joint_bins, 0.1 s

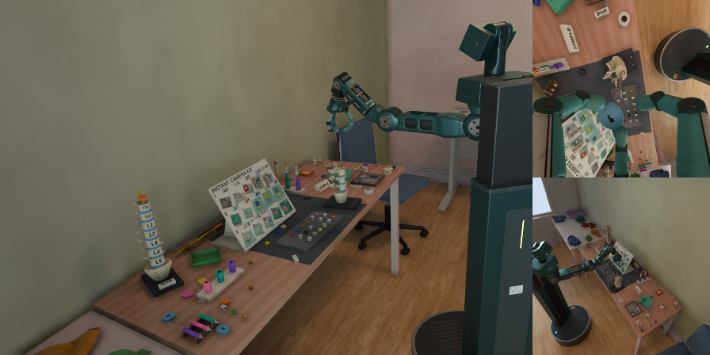R joints -46 85 49 -22 -100 -152, 534 413 378, -2 2 -100, -99 -14 2, 49, tips 0 -34 139, 27 16 140, -29 17 138. Torso joints 558. Base. Camera -1278 818 841, 94 -2 -33, -7 -99 -12

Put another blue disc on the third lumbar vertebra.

128 128 127 128 128 128 59 128 128 128 128 128 128 128 128 128 128 128 128 128
